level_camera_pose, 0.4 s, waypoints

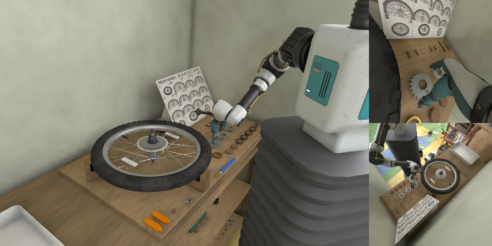R 175 635 1130, 1 100 3, 9 -3 100, 96, tips 15 -11 124, 24 104 125, 7 105 125, -10 40 66, -21 39 59. Base. Camera 1477, 2 45 89, 100 -4 0
R544659532501600503509497600096t500500500i500500500m500500500r500500500l500500500 B500500500

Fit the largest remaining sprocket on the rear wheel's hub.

R543668532501600502509498600096l499500500
